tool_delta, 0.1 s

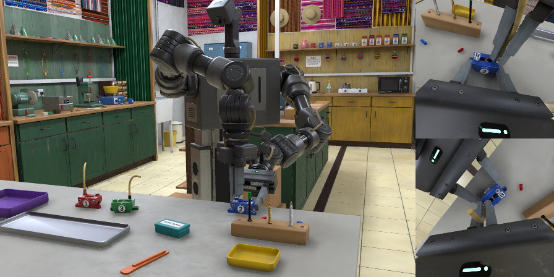R 70 292 1029, 1 100 -1, 57 -1 -82, 7. L 91 329 1029, -38 40 -84, -91 0 41, 54. Camera 347, 0 15 99, 100 2 0

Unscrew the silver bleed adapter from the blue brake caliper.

R500500498500500500493 L500500500500500500490
